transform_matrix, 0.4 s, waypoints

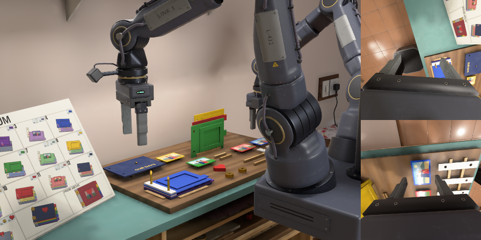R 489 -272 81, 0 0 -100, -100 -1 0, 68. L 320 430 230, 0 0 -100, 94 -34 0, 96. Base. Camera -524 1078 519, 71 -67 -24, -69 -73 -2
right matrix: 0.005 -1.000 0.002 0.489 -1.000 -0.005 0.004 -0.272 -0.004 -0.002 -1.000 0.081; gripper: 0.068
left matrix: 0.337 0.941 0.001 0.320 0.941 -0.337 -0.001 0.430 0.000 0.001 -1.000 0.230; gripper: 0.096
base: 0.000 0.000 0.000

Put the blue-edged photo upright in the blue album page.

right matrix: 0.009 -1.000 0.000 0.487 -1.000 -0.009 0.001 -0.271 -0.001 0.000 -1.000 0.042
left matrix: 0.337 0.941 0.001 0.320 0.941 -0.337 -0.002 0.430 -0.001 0.002 -1.000 0.230
